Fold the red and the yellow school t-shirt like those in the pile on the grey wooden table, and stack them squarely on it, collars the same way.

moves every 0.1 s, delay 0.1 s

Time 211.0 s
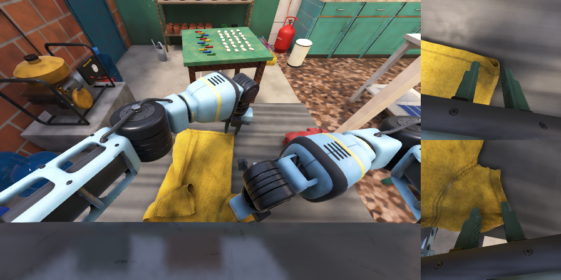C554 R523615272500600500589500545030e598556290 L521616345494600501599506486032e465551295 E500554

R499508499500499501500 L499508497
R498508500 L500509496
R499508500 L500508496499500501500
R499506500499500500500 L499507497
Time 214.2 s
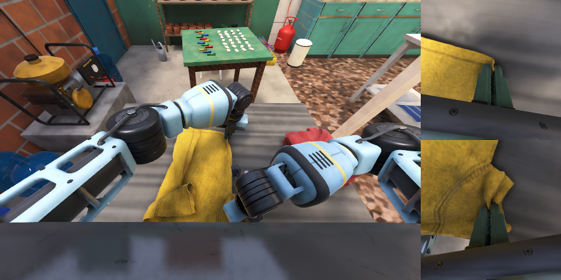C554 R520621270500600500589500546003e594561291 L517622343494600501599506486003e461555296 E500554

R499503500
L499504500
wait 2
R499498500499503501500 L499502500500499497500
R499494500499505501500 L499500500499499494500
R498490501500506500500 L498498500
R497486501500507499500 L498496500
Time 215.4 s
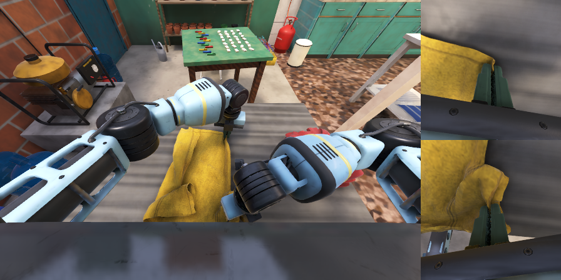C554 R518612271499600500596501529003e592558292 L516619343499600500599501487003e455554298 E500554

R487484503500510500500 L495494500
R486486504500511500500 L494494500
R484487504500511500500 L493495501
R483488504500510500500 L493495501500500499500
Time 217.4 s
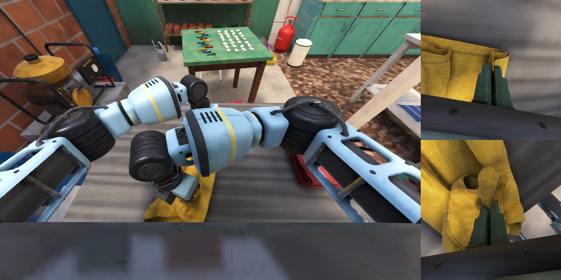C554 R479606277519597489586478454003e544552298 L500615346530595496594470487003e424560298 E500554

R492514501498510496500 L497505500499500494500
R494514501498510497500 L498506500499500494500
R497512501498509497500 L498505501499500494500
R498510500498508497500 L499504500500500495500
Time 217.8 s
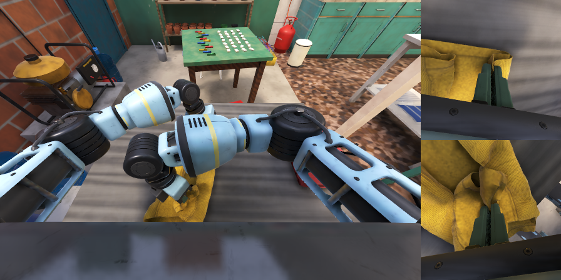C554 R476612278522596482577472443003e540556297 L498618346538592494591461488003e421563296 E500554

R499507499
L500501500500500499500
hold
hold
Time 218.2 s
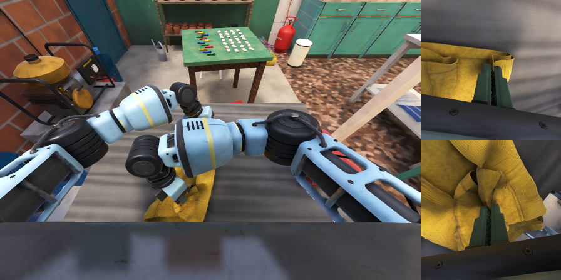C554 R476614277523595480573469439003e540557296 L498618346542591494590458487003e420564296 E500554

hold
R498498503500500500511 L498498500500500500511
R497496505500501499525 L496495500500500500525
R495496505 L494494501
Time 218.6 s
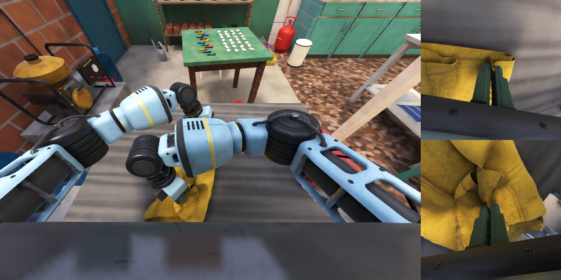C554 R475614278523595480573469439015e539557296 L498618346542591494590458487019e419564296 E500554

R494496505501500500520 L493495501499500500516
R493496505 L492495501
R493495505500500500512 L492494501500500500512
R494494505 L492493501
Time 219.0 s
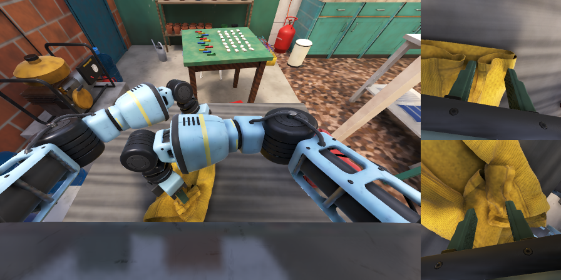C554 R473612280524595480573469439049e536555296 L495616346541591494590458488049e416563296 E500554

R495494505 L493493501
hold
R499499501 L499498500
hold
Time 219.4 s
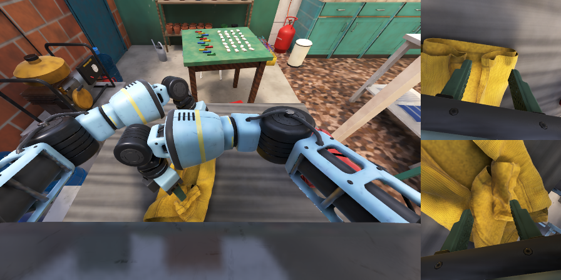C554 R471610282524595480572469439054e535554296 L492613347542591494590458488054e415562296 E500554

hold
R503500498502500502500 L498499501500501501500
R507500496503500504505 L497497501500502502497
R512500495505501506500 L496494501501504504500
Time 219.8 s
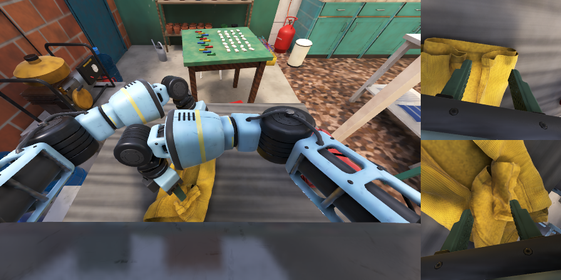C554 R472610281522596482573471438055e538555296 L492613347541591494590459487054e415561296 E500554

R514500493506502508503 L494492501501505505500
R514500493508502509500 L491490502502506506500
R513501493509501510500e526497505 L490489502502507507497
R510505493508501509500 L490488500502510508500
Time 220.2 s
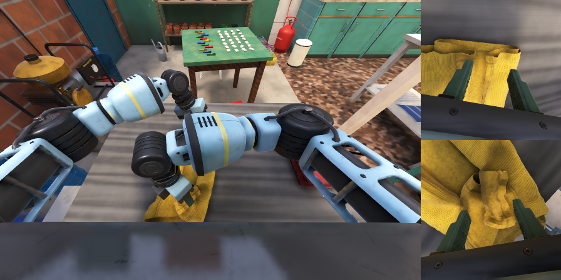C554 R477610279510599492574487434062e549554299 L489609348533594493592466479048e416557297 E500554

R507509494506500508500 L491487500502513508500
R504513495506500508500 L490487500503514508500
R503513497506500508500 L489487500503514508497
R499509500505500505500 L489489500503514507500
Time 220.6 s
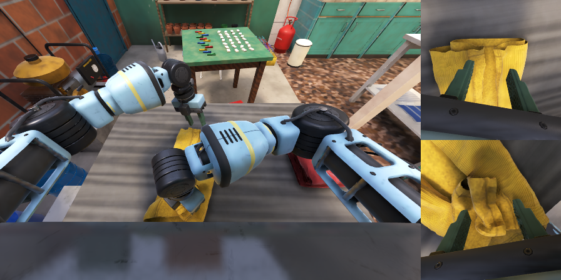C554 R480614277497600503574504433062e556557299 L484604348520598492589478460045e418551299 E500554

R495504504503500503500 L488491500503515506500
R489500509 L487492500504515506500e496488501
R486499513501500501500 L486493500504515506497e495488501
R484499515 L486495500503515505500
